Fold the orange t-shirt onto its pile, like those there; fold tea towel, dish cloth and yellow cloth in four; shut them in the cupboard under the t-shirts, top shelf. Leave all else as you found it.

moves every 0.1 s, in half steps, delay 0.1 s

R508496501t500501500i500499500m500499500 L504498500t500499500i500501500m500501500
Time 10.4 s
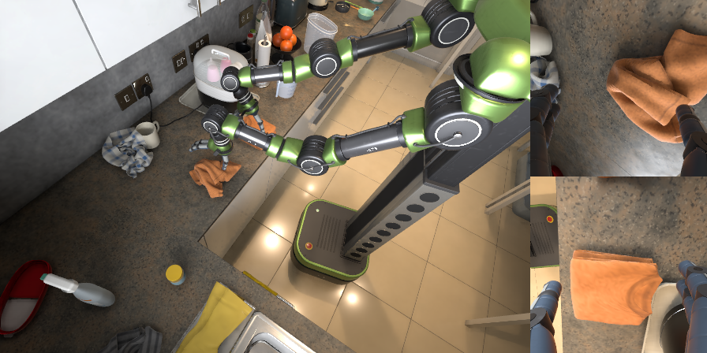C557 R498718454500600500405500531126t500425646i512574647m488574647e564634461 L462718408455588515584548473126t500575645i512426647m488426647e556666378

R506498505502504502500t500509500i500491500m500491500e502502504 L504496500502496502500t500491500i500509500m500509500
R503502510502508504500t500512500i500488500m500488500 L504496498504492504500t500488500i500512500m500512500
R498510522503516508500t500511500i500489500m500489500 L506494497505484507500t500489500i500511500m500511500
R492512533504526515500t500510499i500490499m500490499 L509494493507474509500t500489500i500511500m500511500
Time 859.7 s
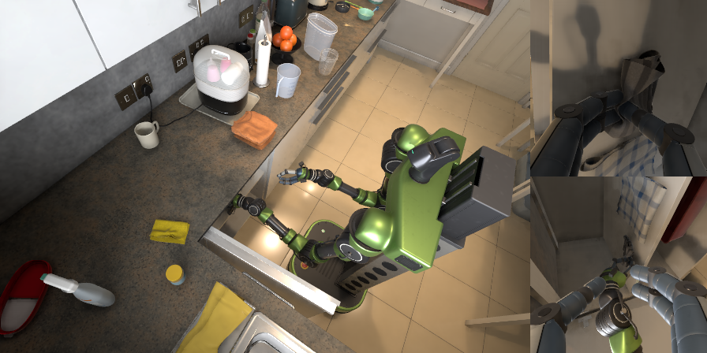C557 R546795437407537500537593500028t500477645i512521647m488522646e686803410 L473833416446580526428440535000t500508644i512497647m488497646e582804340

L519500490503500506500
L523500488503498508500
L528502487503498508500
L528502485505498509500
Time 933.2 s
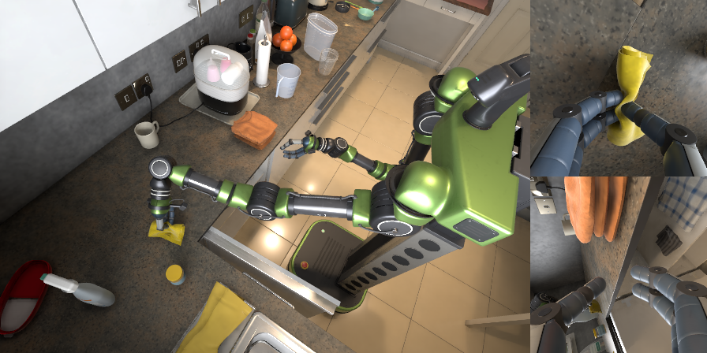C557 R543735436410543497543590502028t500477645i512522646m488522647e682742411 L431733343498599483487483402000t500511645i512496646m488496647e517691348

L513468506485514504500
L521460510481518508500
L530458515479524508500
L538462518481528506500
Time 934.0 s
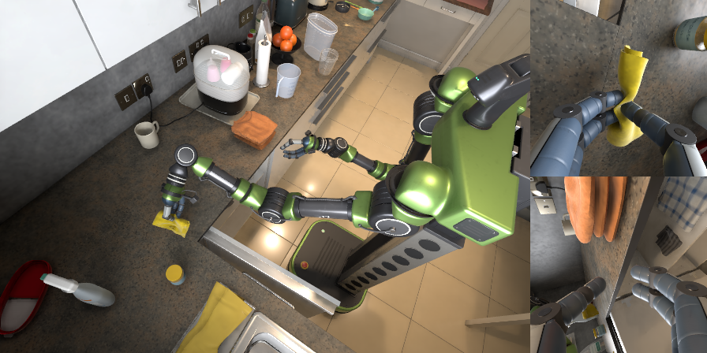C557 R543735436410543497543590502028t500477645i512522646m488522647e682742411 L439723347486594469465466413000t500511644i512496646m488497647e529707352

L559496513493534507500
L561496513491534507500
L561498513491534507500
L561498513489534509500
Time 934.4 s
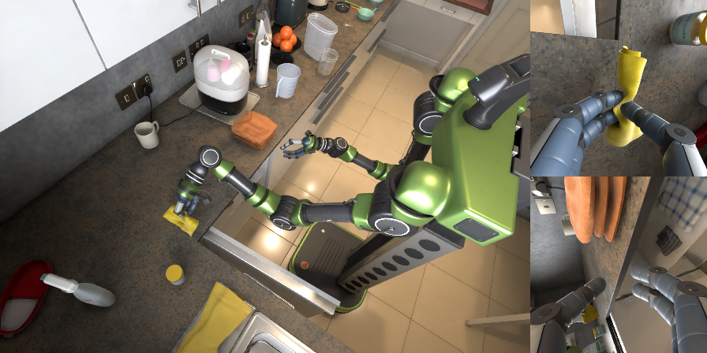C557 R543735436410543497543590502028t500477645i512522646m488522647e682742411 L449722349476592469448460424000t500510644i512496646m488497647e541720351

L561498513489534509500
L563498513487534509500
L563498513487532509500
L565498513489532511500
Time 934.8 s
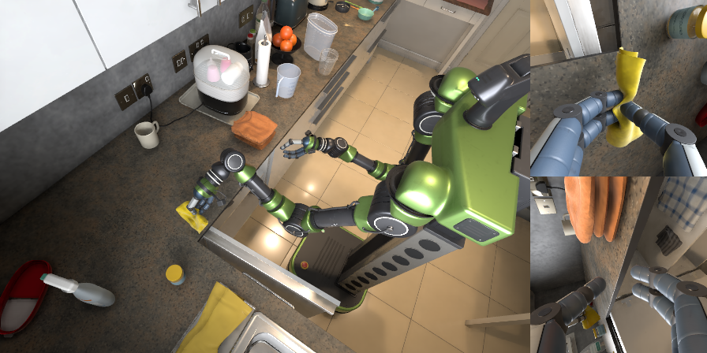C557 R543735436410543497543590502028t500477645i512522646m488522647e682742411 L459721352464588469436453440000t500510644i512497646m488497647e554730348

L565500515489532511500
L565500515491532513500
L565502515491532513500
L565502515493534513500
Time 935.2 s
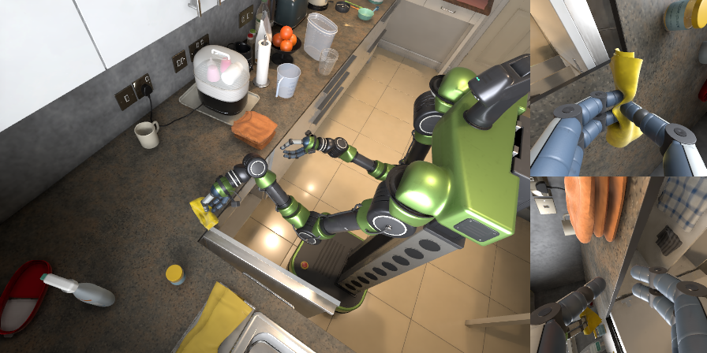C557 R543735436410543497543590502028t500477645i512522646m488522647e682742412 L470721354452583471429444457000t500510644i512497646m488497647e568738344

L565504515493534513500
L563504515495534511500
L563506515495534511500
L563506515497534512500
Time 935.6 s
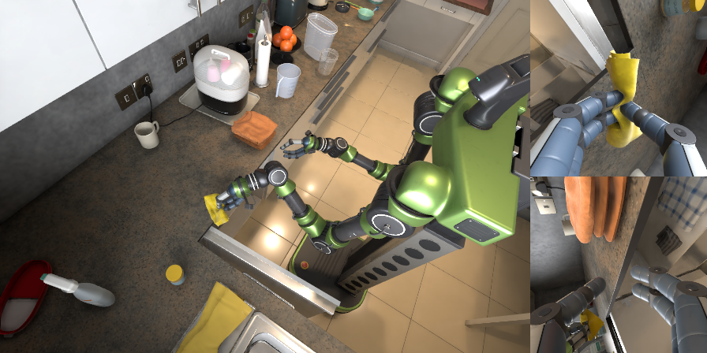C557 R543735436410543497543590502028t500477645i512522646m488522647e682742412 L481722357440577479427437475000t500510644i512497646m488497647e584743336

L565508515497534512500
L565508515497534510500
L565510517499536510500
L563510517501536508500
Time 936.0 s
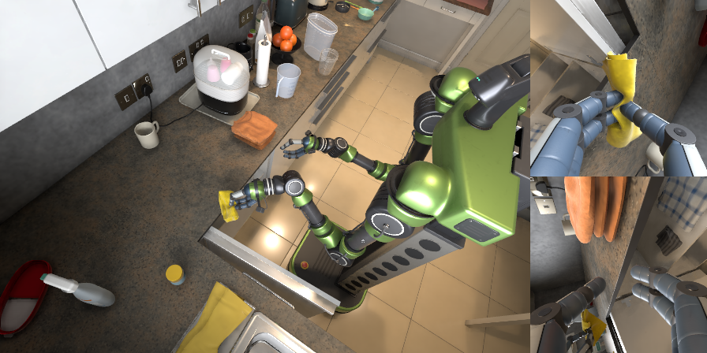C557 R543735436410543497543590502028t500477645i512522646m488522647e682742412 L492723361432573490428431492000t500510644i512497646m488497647e599745326

L553510514503530506500
L541506509504522504500
L526504505
hold
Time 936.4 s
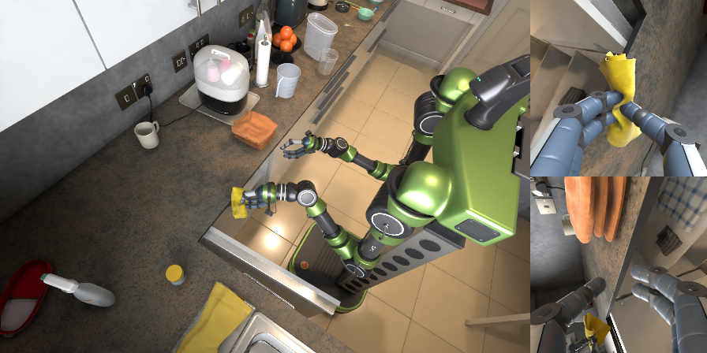C557 R543735436410543497543590502028t500477645i512522646m488522647e682742412 L501725364428570504430428505000t500510644i512497646m488497647e612743316

hold
L500498500
hold
hold
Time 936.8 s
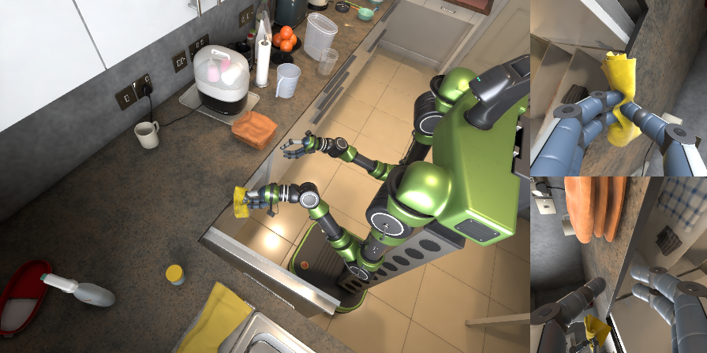C557 R543735436410543497543590502028t500477645i512522646m488522647e682742412 L503725364428569506431428506000t500510644i512497646m488497647e614743315

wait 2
R502502498 L502502500
R502510498e500510500 L502510500e502510498
R502522498e500522500 L502522500e502522498
R502534500e500536500 L502534498e500536500
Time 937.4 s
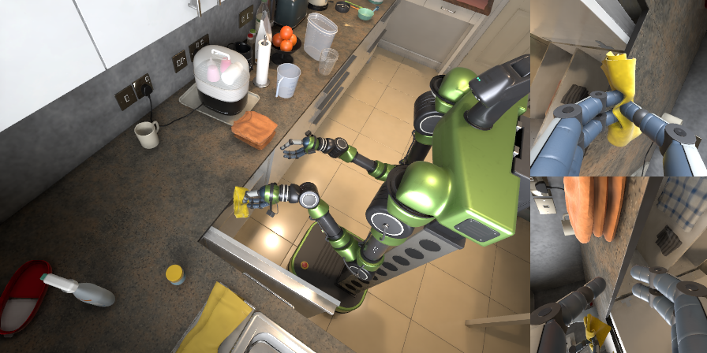C557 R543736436410543497543590502028t500477645i512522646m488522647e682742412 L503726364428569506431428506000t500510644i512497646m488497647e614743315

R500542500e500544500 L500542498e502544500
R500552500e500548500 L500552498e504546496
R500558500e502548500 L502558500e507546495
R502556498e502548498 L502556500e507546495
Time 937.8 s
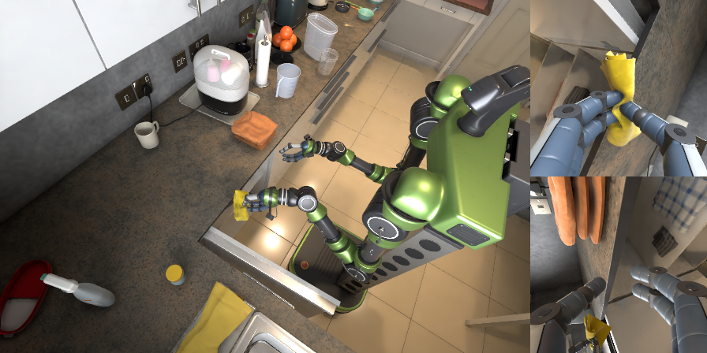C557 R543743436410543497543590502028t500477645i512522646m488522647e682749412 L503733364428569506431428506000t500510644i512497646m488497647e614750315

R502552498e502548498 L502550500e504548496
R502546500e500548500 L502544500e500548500
R502546500e500548500 L502546498e500548500
R502544500e500550500 L502544500e500550500
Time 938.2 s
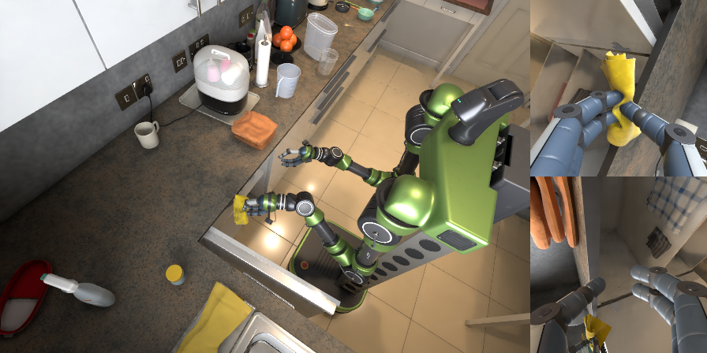C557 R543753436410543497543590502028t500477645i512522646m488522647e682757411 L503743364428569506431428506000t500510644i512496646m488497647e615759314

R502548498e500550500 L502548498e502550500
R502550498e500550500 L500550500e502550498
R500550500e500550500 L500550500e502548498
R500548500e500548500 L500548500e500548500
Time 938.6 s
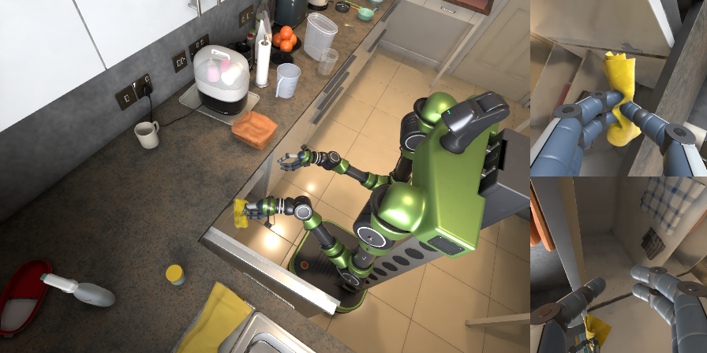C557 R543762436410543497543590502028t500477645i512522646m488522647e682766411 L503751364428569506431428506000t500510644i512497646m488497647e615767314

R500544500e500548500 L502544500e500548500
R502544498e500548500 L502544498e500548500
R502546498e500548500 L502546498e502548498
R502548500e500548500 L502546498e502548500
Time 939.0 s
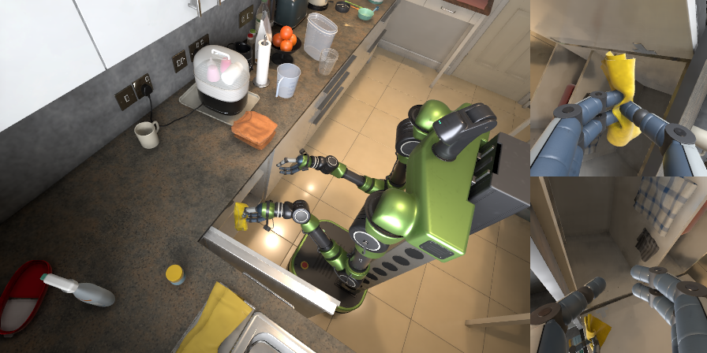C557 R543770436410543497543590502028t500477645i512522646m488522647e682775411 L503760364428569506431428506000t500510644i512497646m488497647e615776314

R502546500e500548500 L502546500e500548500
R502546500e500548500 L502546500e500548500
R500546500e500548500 L500546500e500548500
R500546500e500548500 L500546500e500548500
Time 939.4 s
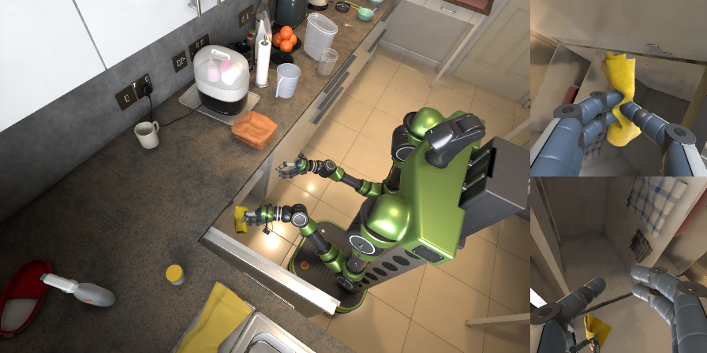C557 R543779436410543497543590502028t500477645i512522646m488522647e682783411 L503769364428569506431428506000t500510644i512497646m488497647e615784314

R500544500e500548500 L500544500e500548500
R502544498e500548500 L502544500e500548500
R502546498e500548500 L502546500e500548500
R502548498e500548500 L502546498e502548498
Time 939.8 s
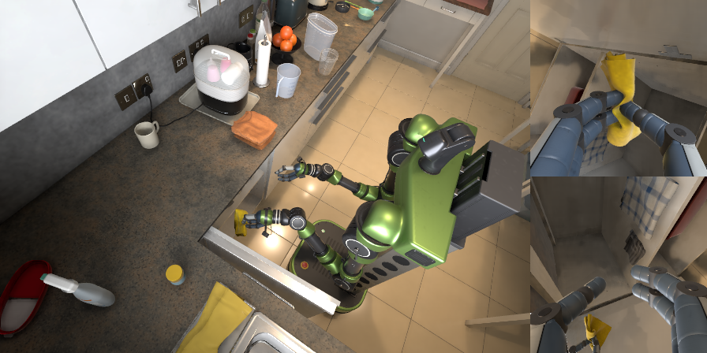C557 R543787436410543497543590502028t500477645i512522646m488522647e682792411 L503777364428569506431428506000t500510644i512497646m488497647e615793314

R500546500e500548500 L502546498e500548500
R500540500e498550500 L500540498e498550502
R500530500e498544500 L500530500e493546505
R502518500e498530500 L500518500e496532504
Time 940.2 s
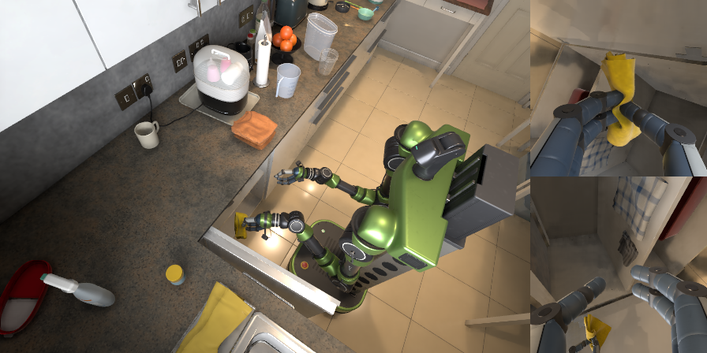C557 R543795436410543497543590502028t500477645i512522646m488522647e682800412 L503785364428569506431428506000t500510644i512496646m488497647e615802314

hold
hold
hold
hold
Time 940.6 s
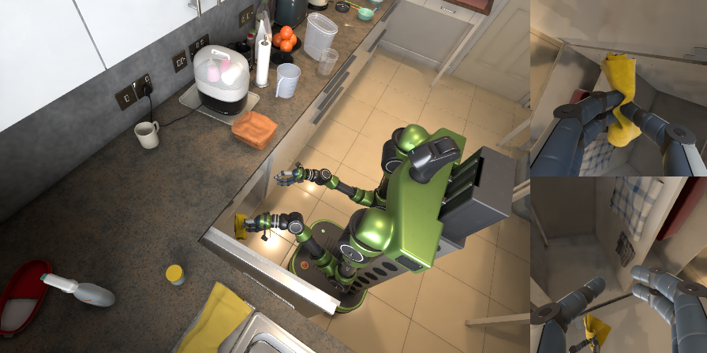C557 R543797436410543497543590502028t500477645i512522646m488522647e682804412 L503787364428569506431428506000t500510644i512497646m488497647e614805315

L491506505500502502500
L481514512500504502500
L463526522498506500500
L452534531498506500500
L444540534500508500500
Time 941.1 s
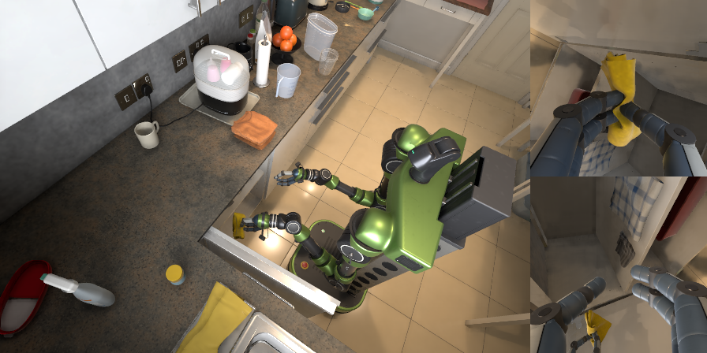C557 R543798436410543497543590502028t500477645i512522646m488522647e682804412 L499790366428569507431428507000t500510644i512496646m488497647e613806316

L440540538500508502500
L440538538502508502500
L440538538502508500500
L438536537502508500500
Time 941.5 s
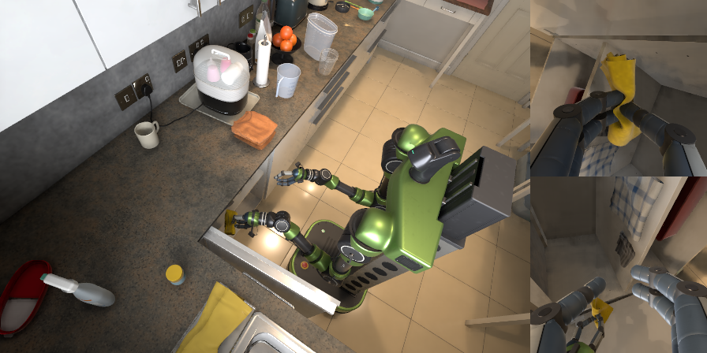C557 R543798436410543497543590502028t500477645i512522646m488522647e682804411 L489797373428569510432428511000t500510644i512496646m488497647e606807322

L436532537500508502500
L436530537500508502500
L437528539500508502500
L435526539500508502500
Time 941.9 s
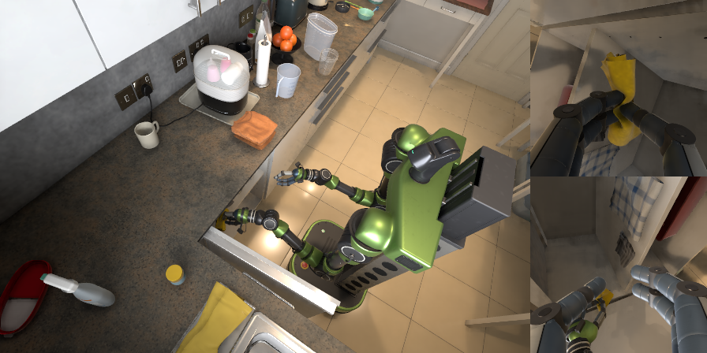C557 R543798436410543497543590502028t500477645i512522646m488522647e682804411 L477803380429569513433427514000t500510644i512496646m488497647e598807327

L435522539500506502500
L433522539500506502500
L433520539502506502500
L431520539502506502500
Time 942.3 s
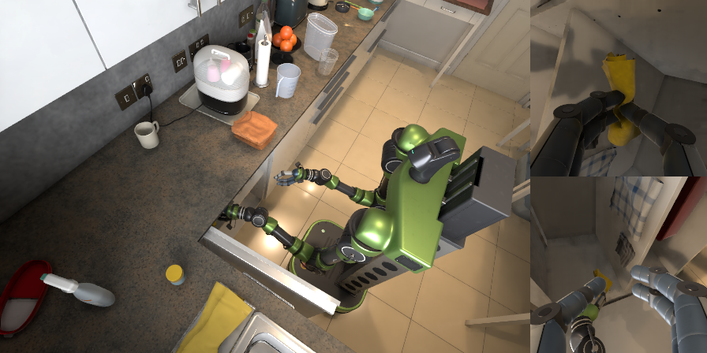C557 R543798436410543497543590502028t500477645i512522646m488522647e682804411 L465808387429568516434427517000t500510644i512496646m488497647e588806333

L431518539502506502500
L431516539500506500500
L431514539500506500500
L431510539500506498500
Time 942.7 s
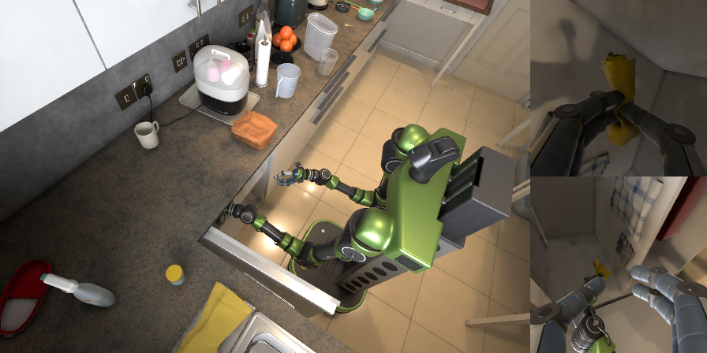C557 R543798436410543497543590502028t500477645i512522646m488522647e682804411 L452812394429568519435426518000t500510644i512496646m488497647e577804338

L431510541
L431508541
L433510541502500500500
L433508543502498502500t500474485
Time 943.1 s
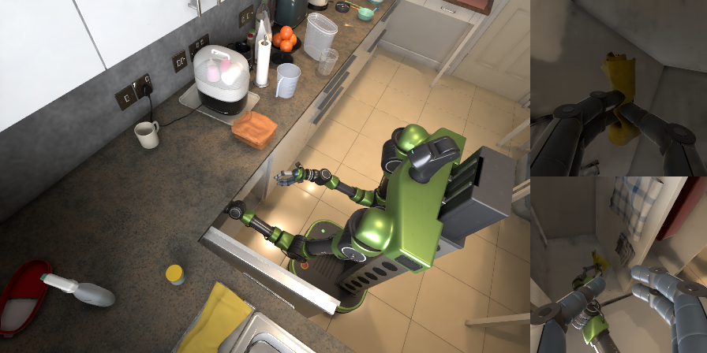C557 R543798436410543497543590502028t500477645i512522646m488522647e682804411 L440814401430568521435427520000t500510644i512496646m488497647e565799345

L433506543502498504500
L431506543501498506500
L431506541502500504500
L431504543502504502500
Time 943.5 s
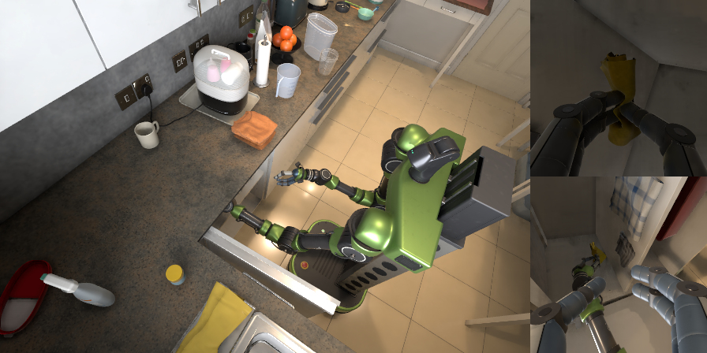C557 R543798436410543497543590502028t500477645i512522646m488522647e682804411 L427816409428567520436426518000t500510644i512496646m488497647e554791352

L433500541500508500500
L446500534498508498500
L461498524498508496500
L480498514498506496500
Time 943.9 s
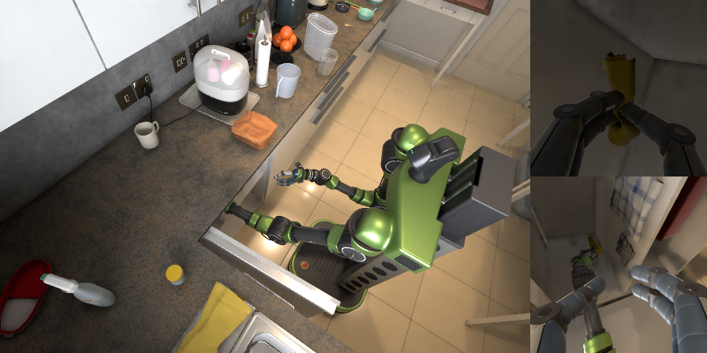C557 R543798436410543497543590502028t500477645i512522646m488522647e682804411 L415817416429566523437425521000t500510644i512496646m488497647e540779359

hold
hold
hold
hold
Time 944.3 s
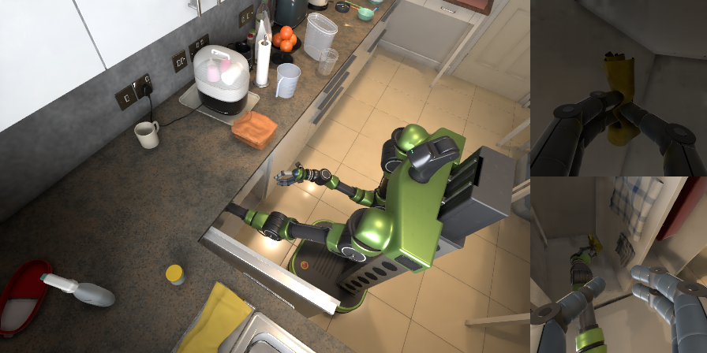C557 R543798436410543497543590502028t500477645i512522646m488522647e682804411 L412817418431568524436427523000t500510644i512496646m488497647e536774360

hold
L502496498
L500496498
hold
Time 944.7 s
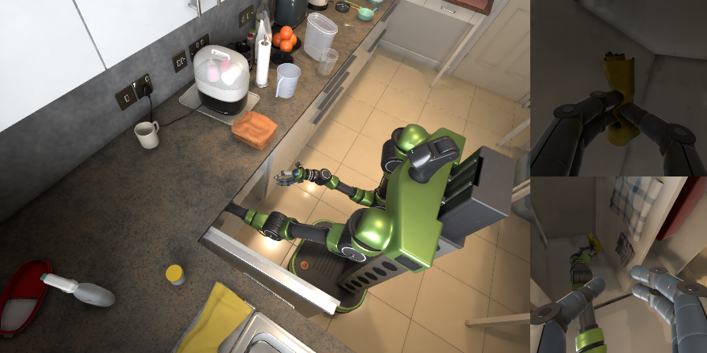C557 R543798436410543497543590502028t500477645i512522646m488522647e682804411 L412817418431568524436427523000t500510644i512496646m488497647e536774360

hold
hold
L504498498
L504504498
L504512498502498500500
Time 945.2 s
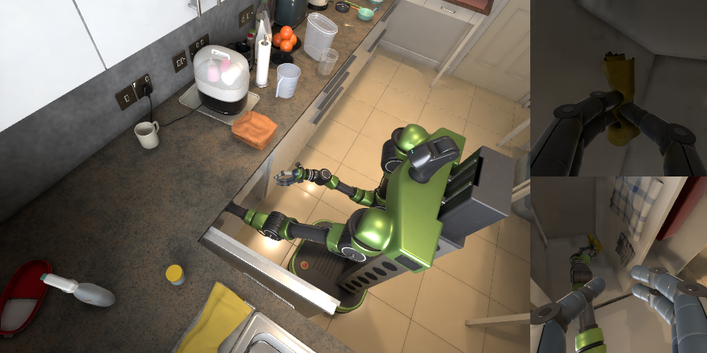C557 R543798436410543497543590502028t500477645i512522646m488522647e682804411 L412817418431568524436427523000t500510644i512496646m488497647e536773360

L504518498
L504522498500498498500
L506522499
L508522499496500496500
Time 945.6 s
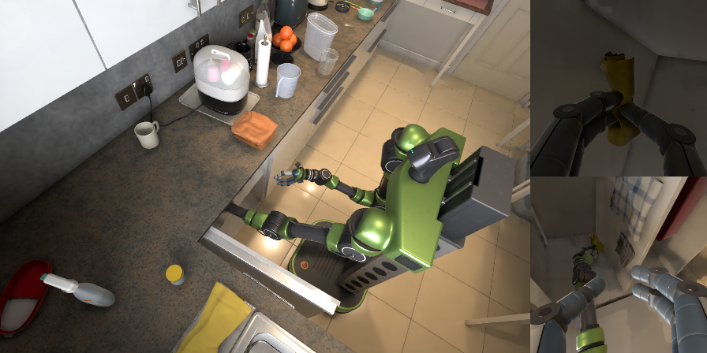C557 R543798436410543497543590502028t500477645i512522646m488522647e682804411 L412820418431568524435427522000t500510644i512496646m488497647e536773361

L510520497497500494500
L513516493497498494500
L517514492499498494500
L521512490499500494500
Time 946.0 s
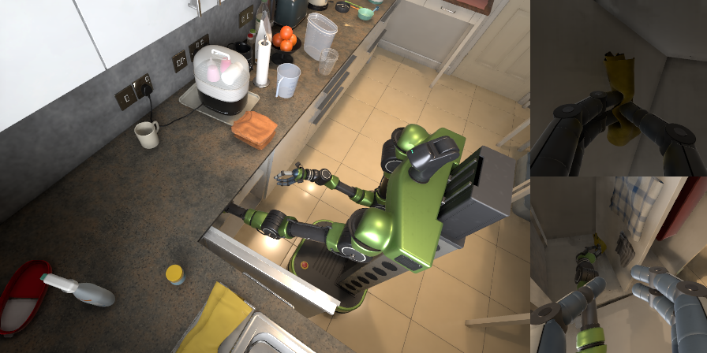C557 R543798436410543497543590502028t500477645i512522646m488522647e682804411 L413825417433571522433429522000t500510644i512496646m488497647e535772361

L523510488498500496500
L523508488498500496500
L523510488498500496500
L521508488498502496500
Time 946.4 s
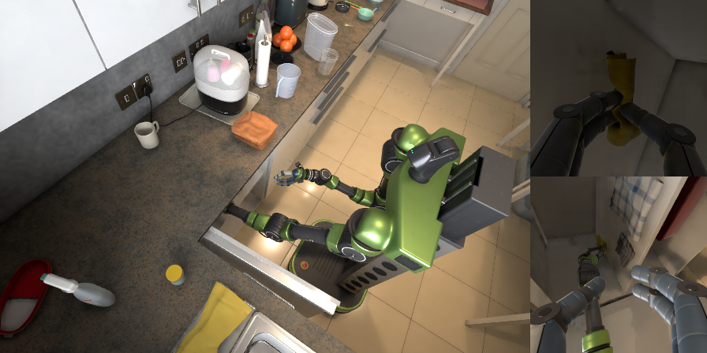C557 R543798436410543497543590502028t500477645i512522646m488522647e682804411 L417827415435573521431432523000t500510644i512496646m488497647e539777359

L521510488498502496500
L521510488498500496500
L521510490499500494500
L521510490499500494500
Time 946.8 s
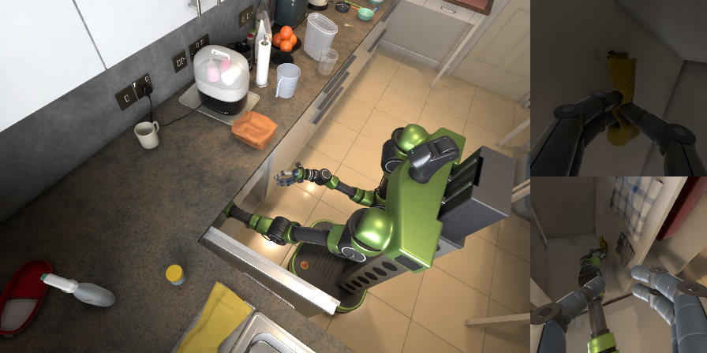C557 R543798436410543497543590502028t500477645i512522646m488522647e682804411 L420830414437575521429434524000t500510644i512496646m488497647e542781357

L521512490497500494500
L521510490497500494500
L521508490497500494500
L523508490
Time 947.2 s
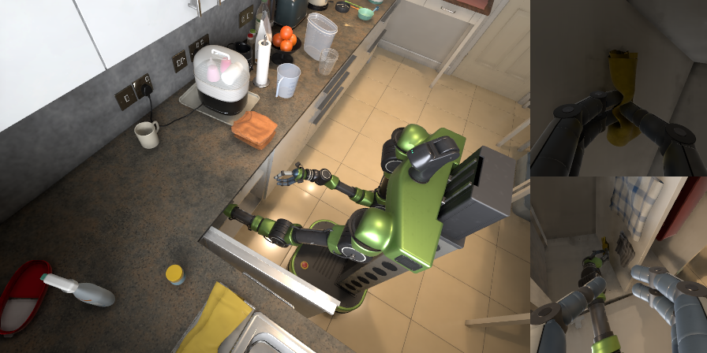C557 R543798436410543497543590502028t500477645i512522646m488522647e682804411 L424832412440578520426437525000t500510644i512496646m488497647e545783356

L521506490498500496500
L519506492
L515500494
hold
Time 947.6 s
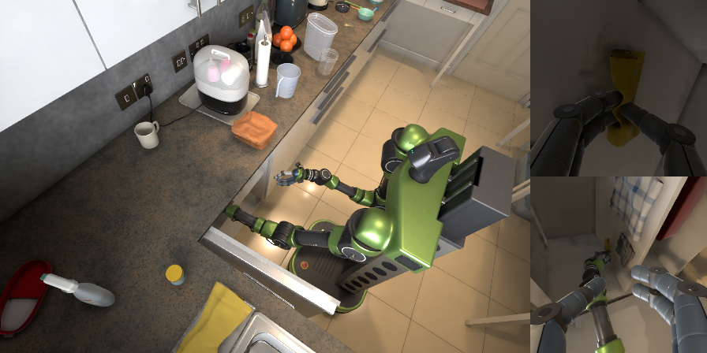C557 R543798436410543497543590502028t500477645i512522646m488522647e682804411 L428834411443580519425439525000t500510644i512496646m488497647e548786354

hold
L502498498
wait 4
L502498500t500477487i500518490m500519489
L502500498t500491494i500504495m500505495
L504500498t500507500i500488499m500488499
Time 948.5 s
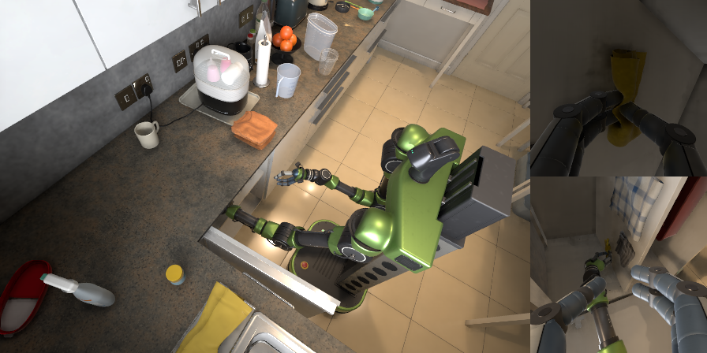C557 R543798436410543497543590502028t500477645i512522646m488522647e682804411 L429834410443580519424440525000t500510644i512496646m488497647e549787354

L506500499t500513502i500483501m500482500
L506498499t500515503i500482502m500482501
L506498499t500509502i500490501m500489501
L506498497t500503500m500496500
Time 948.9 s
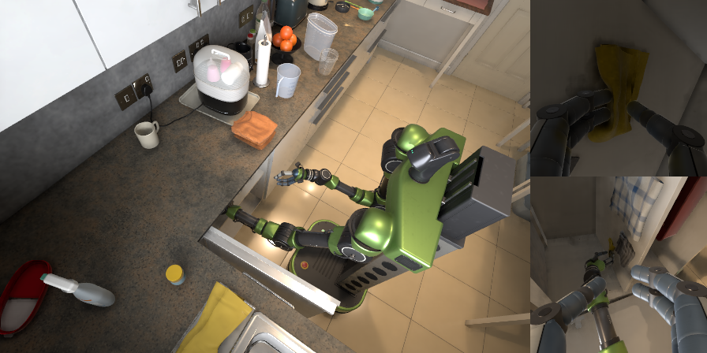C557 R543798436410543497543590502028t500477645i512522646m488522647e682804411 L429834410443580519424440525021t500520645i512482646m488482646e550788354

L511498495
L513496495m500501500
L517496494i500501500
L519496494
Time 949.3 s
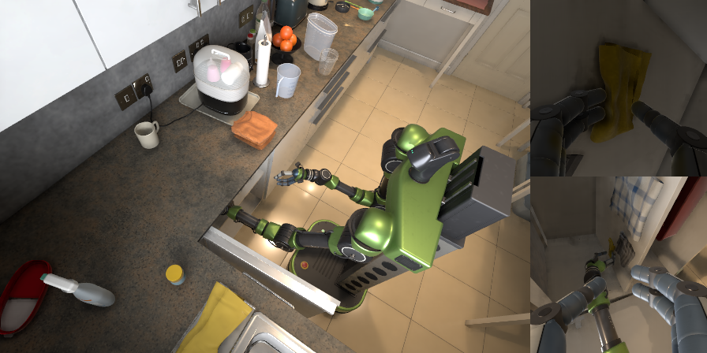C557 R543798436410543497543590502028t500477645i512522646m488522647e682804411 L431834409443580519424440525028t500523645i512478646m488478646e551789353

L523496490
L527494491
L531492489
L534488488
